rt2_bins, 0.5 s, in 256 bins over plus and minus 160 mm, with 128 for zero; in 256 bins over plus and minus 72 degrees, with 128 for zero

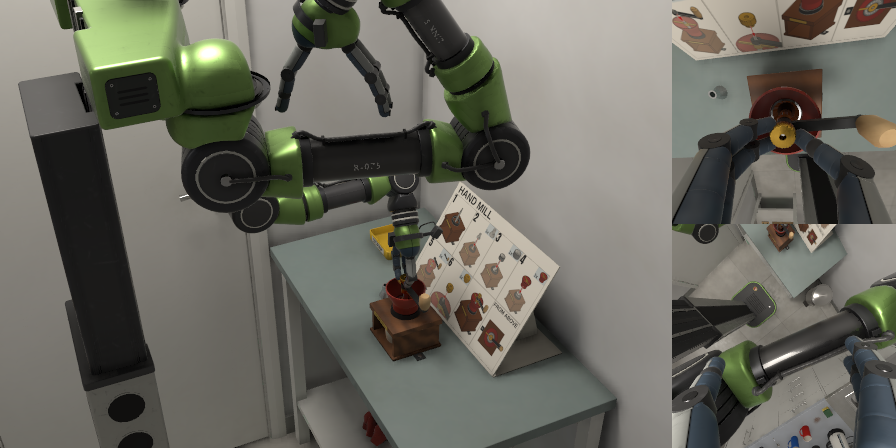R 245 -232 1625, 6 1 -100, 84 -54 4, 126, tips 0 -75 146, 12 74 147, -12 74 147. L 558 158 964, 1 6 -100, -17 -98 -6, 17, tips 0 18 145, 12 -17 146, -12 -15 146. Base. Camera -143 -1225 2103, 30 79 -54, 92 -38 -4

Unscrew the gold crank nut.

0 128 128 128 128 128 128 0 128 128 128 128 128 128 128 128 128 129 128 128 128 129 231 250 128 128 128 128 128 128 128 128 128 128 128 128
